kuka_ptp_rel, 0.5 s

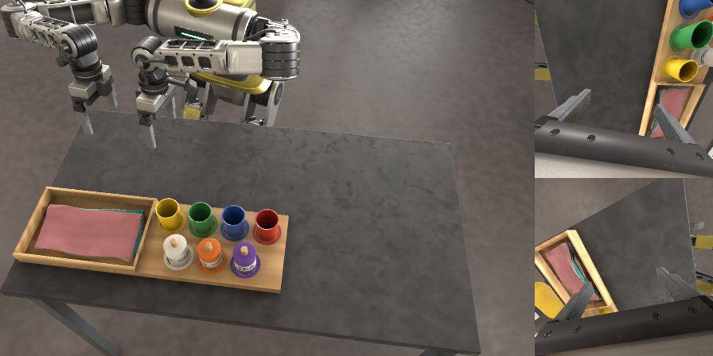R joints 101 43 -78 117 96 -100 -22, 395 -138 171, 18 2 -98, -98 -12 -18, 110. L joints 125 21 -103 110 111 -80 2, 374 30 171, 18 1 -98, 98 12 18, 110. Torso joints 304. Base. Camera 942 552 1003, -52 -21 -82, -38 93 0

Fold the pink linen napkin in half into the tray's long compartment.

END
